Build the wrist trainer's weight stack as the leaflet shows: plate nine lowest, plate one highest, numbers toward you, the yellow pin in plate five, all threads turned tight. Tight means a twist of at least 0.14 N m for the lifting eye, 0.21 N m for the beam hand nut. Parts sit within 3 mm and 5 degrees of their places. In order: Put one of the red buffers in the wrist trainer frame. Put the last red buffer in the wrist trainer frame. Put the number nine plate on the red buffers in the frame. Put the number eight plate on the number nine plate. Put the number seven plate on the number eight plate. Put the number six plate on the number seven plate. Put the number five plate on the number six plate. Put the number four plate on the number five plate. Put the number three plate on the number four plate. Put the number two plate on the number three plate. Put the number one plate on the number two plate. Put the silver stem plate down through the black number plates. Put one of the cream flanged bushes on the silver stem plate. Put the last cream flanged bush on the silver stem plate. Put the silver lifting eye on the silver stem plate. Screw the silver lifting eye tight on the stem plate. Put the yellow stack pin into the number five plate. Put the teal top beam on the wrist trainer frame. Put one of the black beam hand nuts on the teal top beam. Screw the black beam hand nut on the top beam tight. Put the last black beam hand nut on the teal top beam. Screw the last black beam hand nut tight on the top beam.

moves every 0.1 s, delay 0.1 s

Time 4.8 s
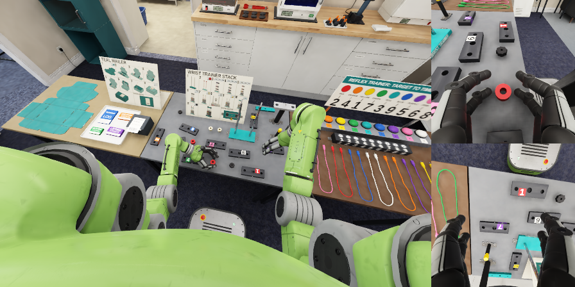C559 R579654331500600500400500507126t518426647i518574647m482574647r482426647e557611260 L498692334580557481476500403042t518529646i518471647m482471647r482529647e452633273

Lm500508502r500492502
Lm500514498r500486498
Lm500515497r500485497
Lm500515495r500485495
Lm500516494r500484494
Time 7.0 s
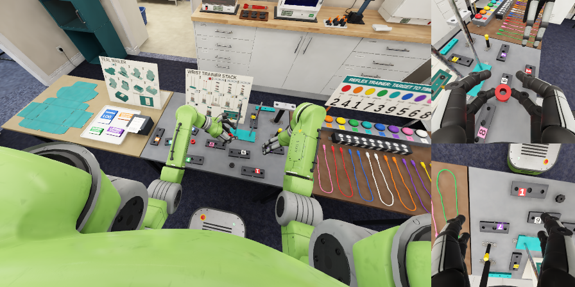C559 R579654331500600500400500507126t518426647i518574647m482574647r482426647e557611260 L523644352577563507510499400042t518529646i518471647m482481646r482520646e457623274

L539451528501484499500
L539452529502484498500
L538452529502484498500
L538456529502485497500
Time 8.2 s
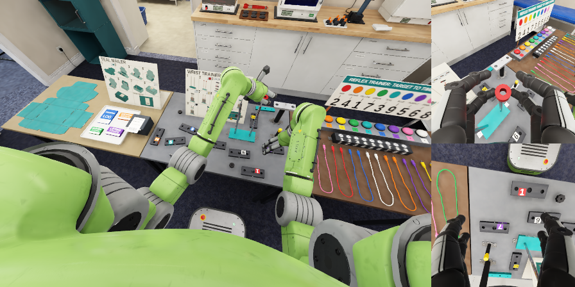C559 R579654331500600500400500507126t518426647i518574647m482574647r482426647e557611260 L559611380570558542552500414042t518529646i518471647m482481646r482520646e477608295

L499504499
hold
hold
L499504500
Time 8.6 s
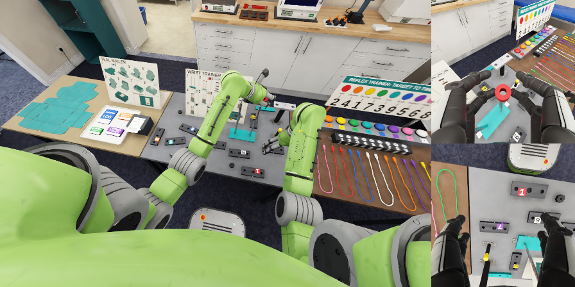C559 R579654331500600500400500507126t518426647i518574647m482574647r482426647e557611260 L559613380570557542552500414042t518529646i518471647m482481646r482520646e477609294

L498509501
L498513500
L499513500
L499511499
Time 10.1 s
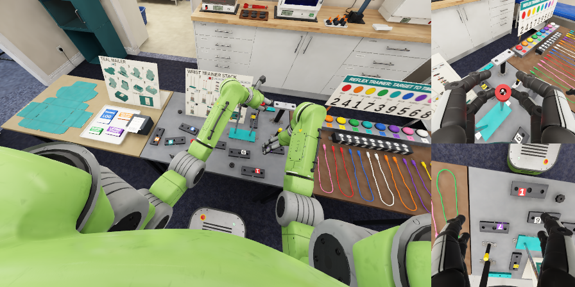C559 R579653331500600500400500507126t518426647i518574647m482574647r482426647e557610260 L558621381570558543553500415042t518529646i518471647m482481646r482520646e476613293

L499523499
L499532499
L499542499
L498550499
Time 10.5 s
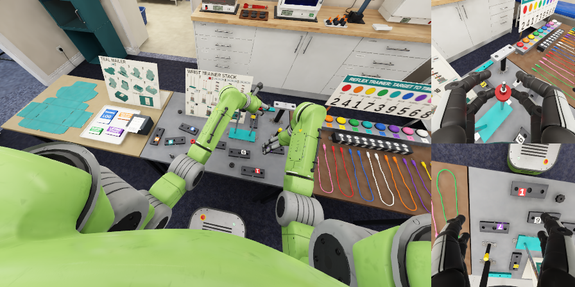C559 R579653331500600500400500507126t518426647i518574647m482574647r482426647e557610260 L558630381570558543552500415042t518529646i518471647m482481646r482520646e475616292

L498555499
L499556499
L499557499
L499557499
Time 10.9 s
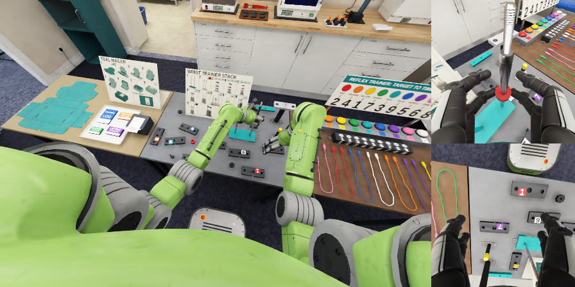C559 R579653331500600500400500507126t518426647i518574647m482574647r482426647e557610260 L558655381570558543552500415042t518529646i518471647m482481646r482520646e473623289

L498554499
L498550499
L498543499
L498534499
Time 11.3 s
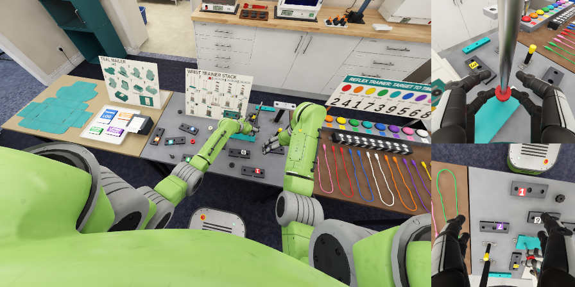C559 R579653331500600500400500507126t518426647i518574647m482574647r482426647e557610260 L558674381570558543552500415042t518529646i518471647m482481646r482520646e474626290

L498524499
L499516499
L499511499
L499508499
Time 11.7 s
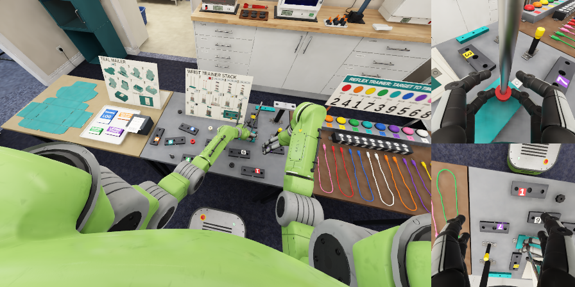C559 R579653331500600500400500507126t518426647i518574647m482574647r482426647e557610260 L558686381570557543553500415042t518529646i518471647m482481646r482520646e475628291

hold
hold
hold
hold
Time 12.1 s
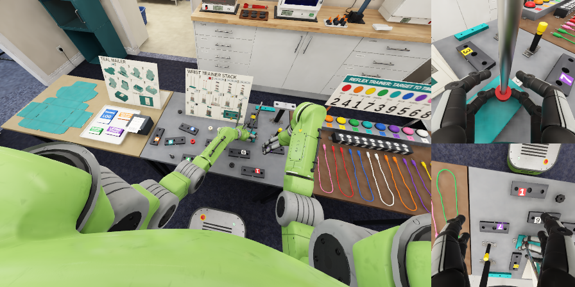C559 R579653331500600500400500507126t518426647i518574647m482574647r482426647e557610260 L558688381570557543553500415042t518529646i518471647m482481646r482520646e475628292

Lm500493500r500507500
Lm500490500r500510500
Lm500491499r500510499
L499499499m500490500r500509500
Lm500496500r500503500
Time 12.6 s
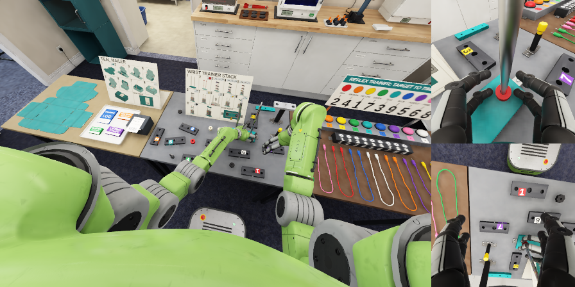C559 R579653331500600500400500507126t518426647i518574647m482574647r482426647e557610260 L558688381570557543553500415042t518529646i518471647m482471645r482530646e475628292

Lm500499501r500500501
Lr500498500
Lr500498500
Lr500499500
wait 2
L492494495
L485489490
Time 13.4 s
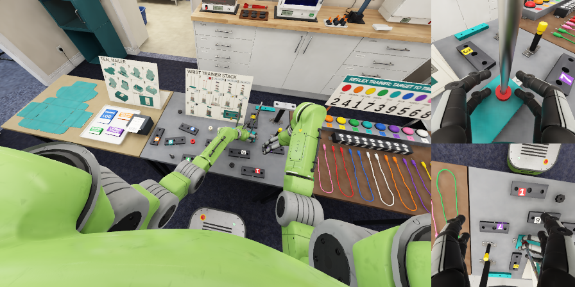C559 R579653331500600500400500507126t518426647i518574647m482574647r482426647e557610260 L558688381570557543553500415042t518529646i518471647m482470646r482530646e475628292

L477484484
L472481481
L469481480
L470482479
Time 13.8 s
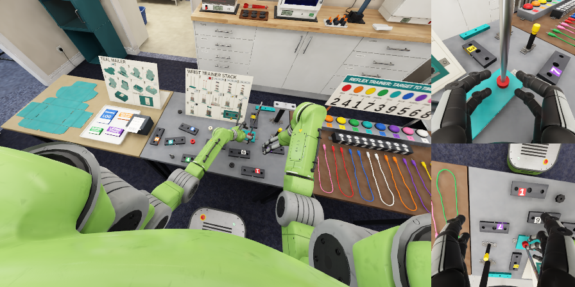C559 R579653331500600500400500507126t518426647i518574647m482574647r482426647e557610260 L549683376569558543553500415042t518529646i518471647m482471646r482530646e468631283

L471487475501502500500
L472492473501504501500
L472496477501506501500
L471498485501506501500
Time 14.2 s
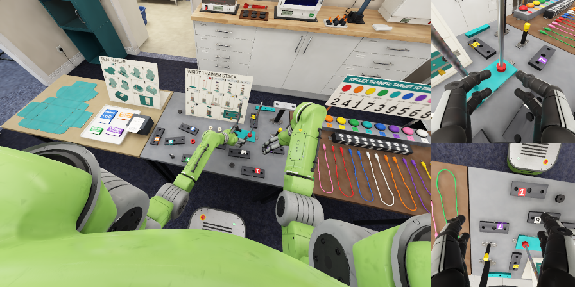C559 R579653331500600500400500507126t518426647i518574647m482574647r482426647e557610260 L537677366570558542551501414042t518529646i518471647m482471646r482530646e460633271

L463499494500507501500
L454498501499508501500
L444498506499510500500
L438500508499511500500
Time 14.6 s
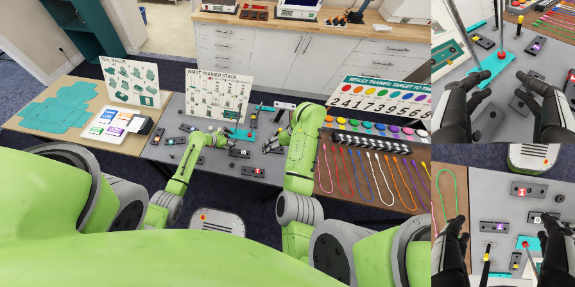C559 R579653331500600500400500507126t518426647i518574647m482574647r482426647e557610260 L522676363573559535542502409042t518529646i518471647m482471646r482530646e456633267

L435500509499512500500
L435500509499512501500
L435501509499512500500
L437502509499512500500
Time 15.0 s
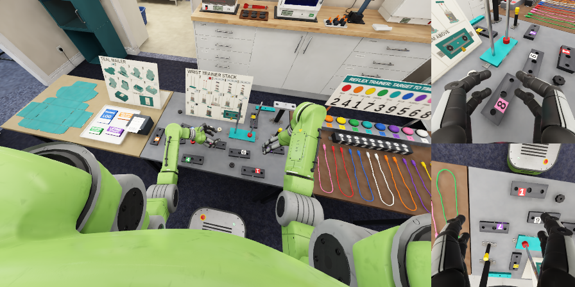C559 R579653331500600500400500507126t518426647i518574647m482574647r482426647e557610260 L497676366578559523527501404042t518529646i518471647m482471646r482530646e452632275

L443504509500511499500
L451506507500509499500
L462509505499507499500
L473512503500505500500
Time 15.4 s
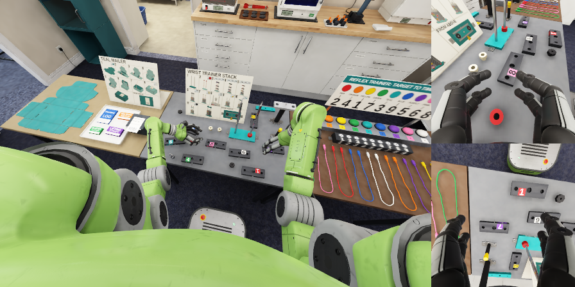C559 R579653331500600500400500507126t518426647i518574647m482574647r482426647e557610260 L474678370581557511513500401042t518529646i518471647m482471646r482530646e444627290

L485514502
L493515500500501501500
L498509499
L499503499
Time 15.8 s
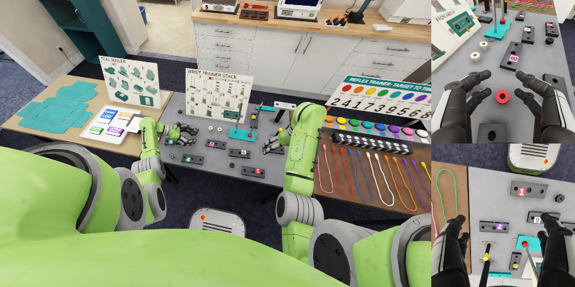C559 R579653331500600500400500507126t518426647i518574647m482574647r482426647e557610259 L466684371582557507508500400042t518529646i518471647m482471646r482530646e439625297

hold
hold
L501505499
L501510500
L501512500
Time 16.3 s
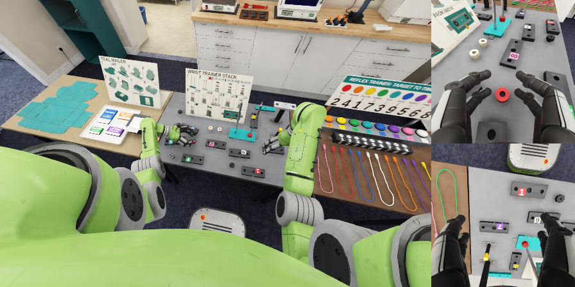C559 R579653331500600500400500507126t518426647i518574647m482574647r482426647e557610260 L466686371582557507508500400042t518529646i518471647m482471646r482530646e439625298

L500509500
L500507499
L500506498
hold
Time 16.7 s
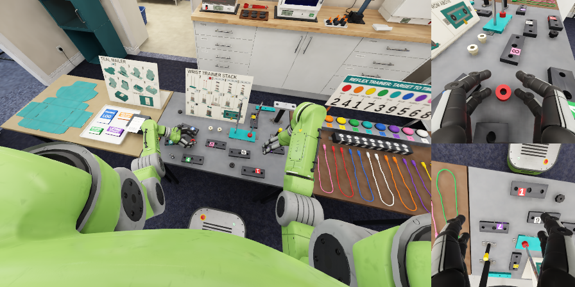C559 R579653331500600500400500507126t518426647i518574647m482574647r482426647e557610259 L466691371582557506508500400042t518529646i518471647m482471646r482530646e438625300

hold
hold
Lm500507502r500492502
Lm500513498r500487498
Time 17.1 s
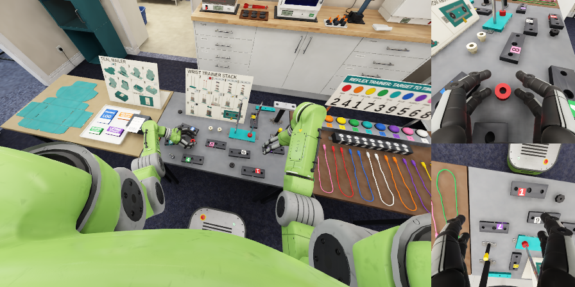C559 R579653331500600500400500507126t518426647i518574647m482574647r482426647e557610260 L466691371582557507508500400042t518529646i518471647m482471646r482529646e438625300

Lm500514497r500486497
Lm500515496r500484495
Lm500514496r500485495
Lm500515495r500485494
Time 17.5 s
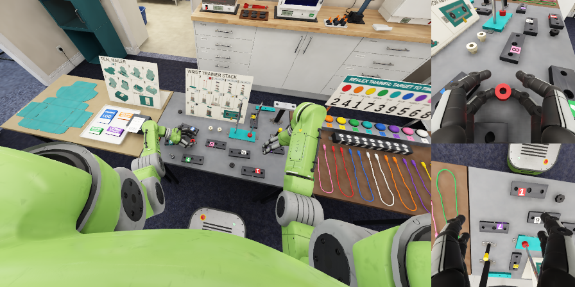C559 R579653331500600500400500507126t518426647i518574647m482574647r482426647e557610260 L466691371582557507508500400042t518529646i518471647m482480646r482520646e438625300

hold
hold
Lr500486495
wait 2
L500491499
L501482499
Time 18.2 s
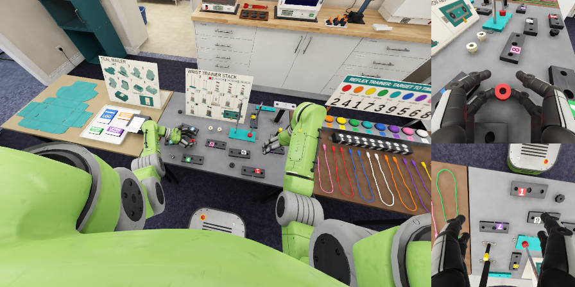C559 R579653331500600500400500507126t518426647i518574647m482574647r482426647e557610260 L466691371582557506508500400042t518529646i518471647m482480646r482519645e438625300

L502471500
L505465500500499500500
L513459502
L524457504500498500500e511498492
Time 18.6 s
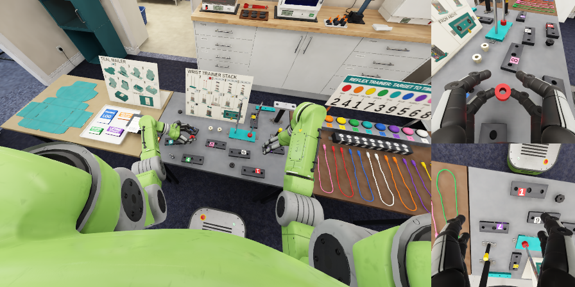C559 R579653331500600500400500507126t518426647i518574647m482574647r482426647e557610260 L467679371581558508509500400042t518529646i518471647m482480646r482519645e440625296

L534453508500498500500e514497493
L540451509500497500500e515496496
L543449510500496499500
L543449510500496499500
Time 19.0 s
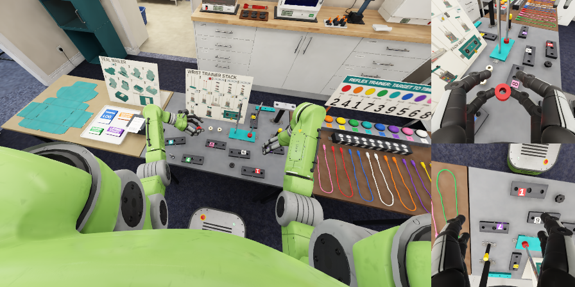C559 R579654331500600500400500507126t518426647i518574647m482574647r482426647e557610260 L481661375580559511513500401042t518529646i518471647m482480646r482519645e445624292

L543450510500496499500
L543450510500497500500
L544450509500497499500
L543449509500496499500
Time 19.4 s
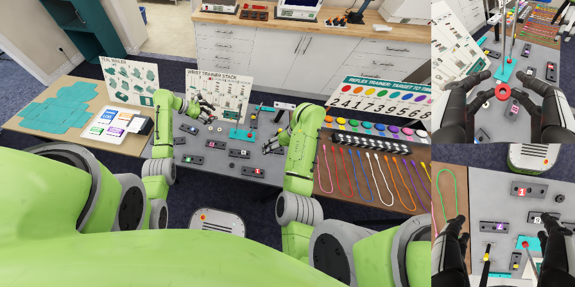C559 R579654331500600500400500507126t518426647i518574647m482574647r482426647e557610260 L499640379579559515519500402042t518529646i518471647m482480646r482519645e451620294

L543450509500496499500
L543450509501496500500
L543453508501496500500
L543458506501496499500
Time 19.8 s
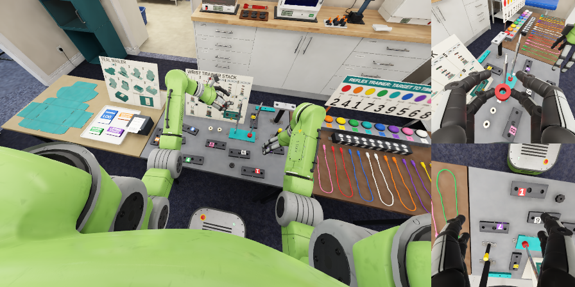C559 R579654331500600500400500507126t518426647i518574647m482574647r482426647e557610260 L517620383578559520524500403042t518529646i518471647m482480646r482519645e458613299

L539469504
L534479503500498499500
L524492502500498499500
L516502501
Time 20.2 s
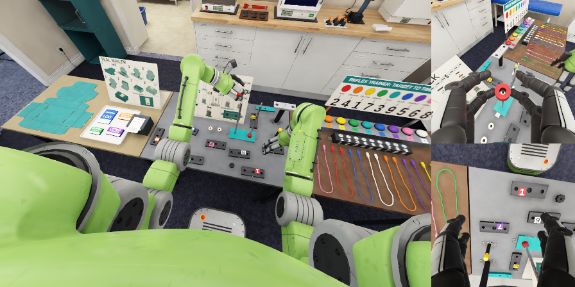C559 R579654331500600500400500507126t518426647i518574647m482574647r482426647e557610259 L533609385578558522528500404042t518529646i518471647m482480646r482519645e465606304

L507510499
L502513499
L499510499
L499503499
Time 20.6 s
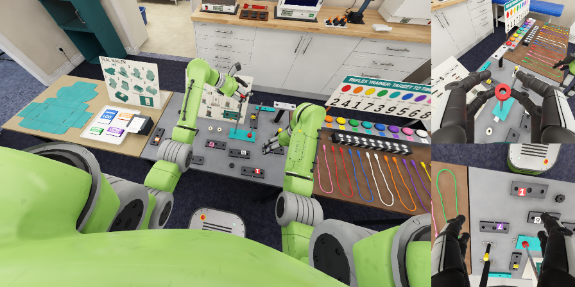C559 R579654331500600500400500507126t518426647i518574647m482574647r482426647e557610259 L536613386578558523528500404042t518529646i518471647m482480646r482519645e467607303

hold
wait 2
L499504499501499499500
L498509500501499498500
L498513499
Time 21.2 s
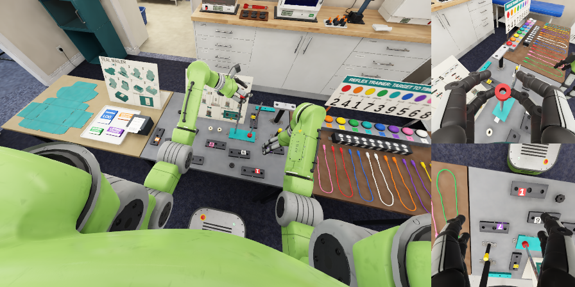C559 R579654331500600500400500507126t518426647i518574647m482574647r482426647e557610259 L535614386579557524529500404042t518529646i518471647m482480646r482519645e466608303

L499513499
L499512499
L500509499
hold
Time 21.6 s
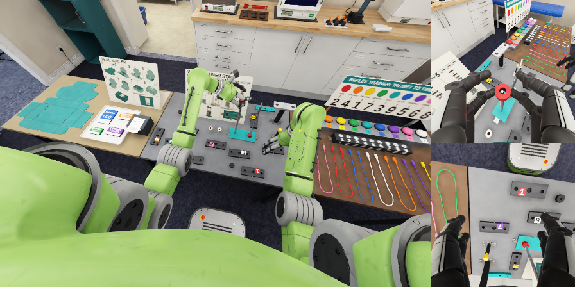C559 R579654331500600500400500507126t518426647i518574647m482574647r482426647e557610259 L535620386579556524529500404042t518529646i518471647m482480646r482519645e466611301

hold
L499499499
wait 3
L498502499
L497506499500501501500
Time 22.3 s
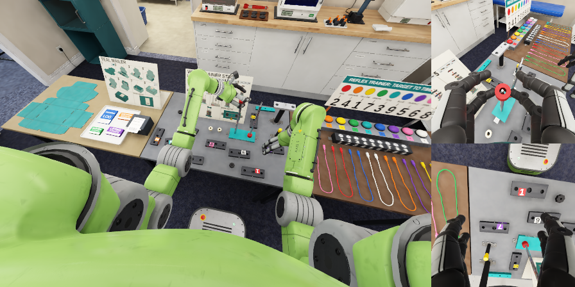C559 R579654331500600500400500507126t518426647i518574647m482574647r482426647e557610259 L535621386579556524529500404042t518529646i518471647m482480646r482519645e466612301

L497511499
L498514500
L499523499
L499532499
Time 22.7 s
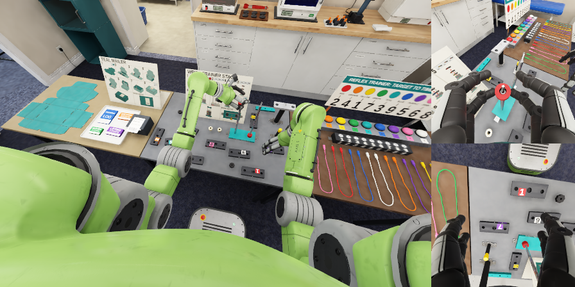C559 R579654331500600500400500507126t518426647i518574647m482574647r482426647e557610259 L534626386579557523528500404042t518529646i518471647m482480646r482520646e465614300

L499543499
L498551499
L498555499
L499556499
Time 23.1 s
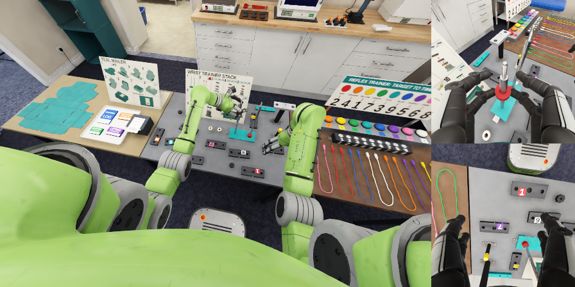C559 R579654331500600500400500507126t518426647i518574647m482574647r482426647e557610260 L534644386579557523528500404042t518529646i518471647m482480646r482520646e464620298

L499557498
L499556498
L498554499
L498551499
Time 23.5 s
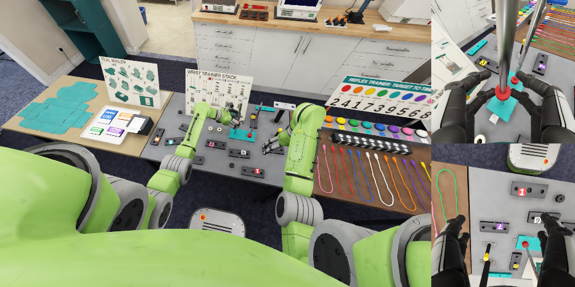C559 R579654331500600500400500507126t518426647i518574647m482574647r482426647e557610259 L535665386579557523528500404042t518529646i518471647m482480646r482520646e464624297

L498542499
L499533499
L499523499
L498516499
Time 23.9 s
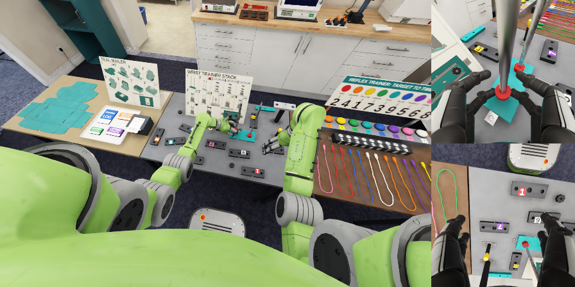C559 R579654331500600500400500507126t518426647i518574647m482574647r482426647e557610259 L534683386579557523528500404042t518529646i518471647m482480646r482520646e465625300

L498511499
L499508499
L499504499
hold
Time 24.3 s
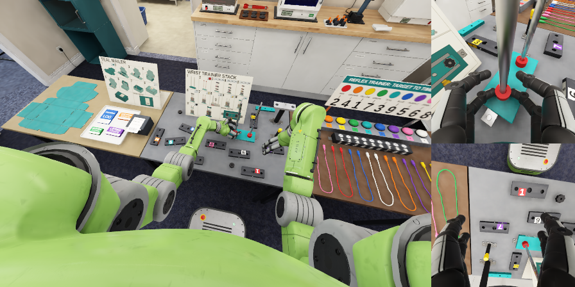C559 R579654331500600500400500507126t518426647i518574647m482574647r482426647e557610259 L534689386579557523528500404042t518529646i518471647m482481646r482520646e465626302

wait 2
Lm500490500r500510500
Lm500491499r500509499
Lr500509499
Lm500490500r500510500
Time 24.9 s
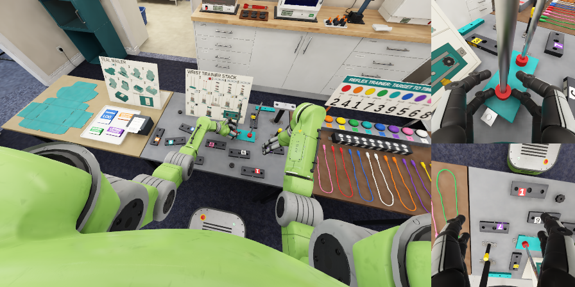C559 R579654331500600500400500507126t518426647i518574647m482574647r482426647e557610259 L534689386579557523528500404042t518529646i518471647m482475646r482525645e465626302

Lm500496501r500504501
Lm500499501r500500501
Lm500502501
Lr500498501
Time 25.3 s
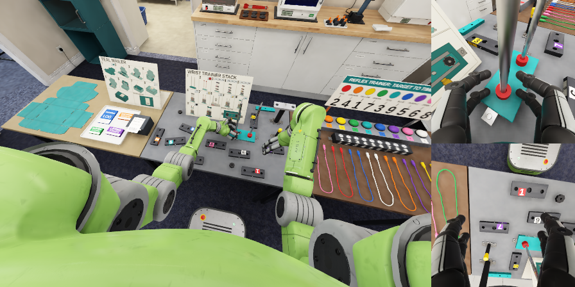C559 R579654331500600500400500507126t518426647i518574647m482574647r482426647e557610259 L534689386579557523528500404042t518529646i518471647m482469646r482532646e466626302

hold
hold
R505496499500498497500 L492494496
R511491500501495494500 L483488494
R517486500501491490500 L473484490
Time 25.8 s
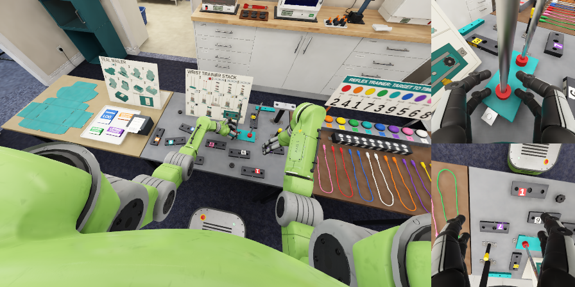C559 R579653331501600500400501506126t518426647i518574647m482574647r482426647e557610259 L533688386579557523528500404042t518529646i518471647m482470647r482530647e465626301

R523482501500488486500 L467481489
R530478501499485482500e499498504 L466481488
R536474502498483478500e500502505 L469482488500501500500e488506484
R539472503497482476500e499501504 L478487486500502501500e492505486
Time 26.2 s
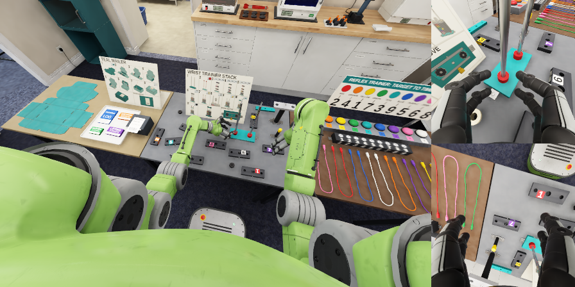C559 R590647332519598502402519490126t518426647i518574647m482574647r482426647e557608260 L521681382579557524529501404042t518529646i518471647m482470647r482530647e459629293

R541470503495481474500e499501503 L489491484500503503500e496503487
R543469503493481473500e500504503 L501494479500505505500e500501488
R543471503492482473500e500508502 L511497472499507507500e503501487
R543471503491483473500 L521500463498510508500e506501486
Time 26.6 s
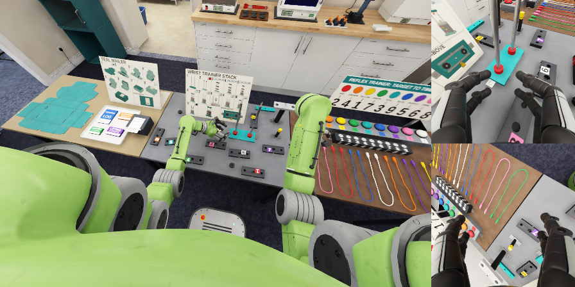C559 R607634333551586504421549464126t518426647i518574647m482574647r482426647e557609261 L515677375577560521525502403042t518529646i518471647m482470647r482530647e457630286

R542471502489484472500 L528502457498513510500e508501485
R541471502488485472500 L532503453498514511500
R540472502487486472500 L533503453497515511500
R539472501487488471500 L530503457497514509500
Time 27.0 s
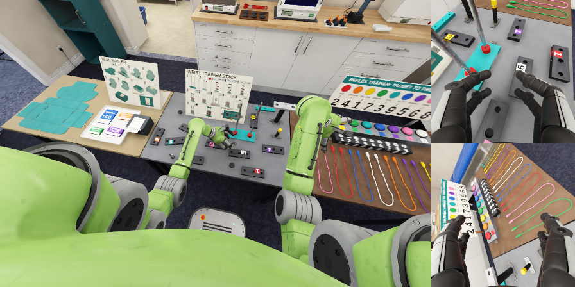C559 R626622334577563507453564439126t518426647i518574647m482574647r482426647e557611261 L525678358570571508509502400042t518529646i518471647m482470647r482530647e460631279

R538473501486489471500 L525503464497512507500
R537473500486490470500 L518502474498508505500
R537473498486491470500 L512501483498506503500
R535474496486493470500 L506500491
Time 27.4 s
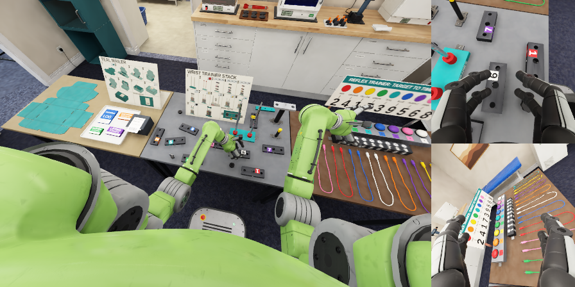C559 R644609335596526512494559420126t518426647i518574647m482574647r482426647e558616258 L536680342561579494492499400042t518529646i518471647m482470647r482530647e463630277

R533473493487494470500
R530474490488495470500
R526475488489496471500
R521479487490498475500
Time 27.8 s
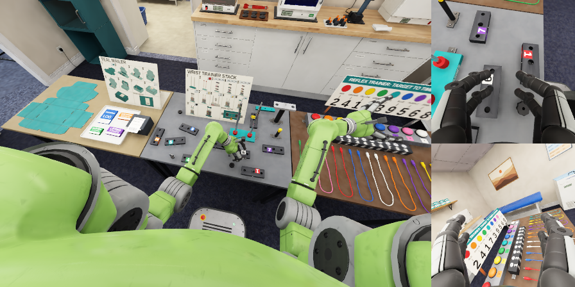C559 R657598332598493516518542411126t518426647i518574647m482574647r482426647e560620255 L537680341561579492490498401042t518529646i518471647m482470647r482530647e463630277

R516482487493498480500
R511486489495499485500
R507491491497499489500
R503495494499500494500
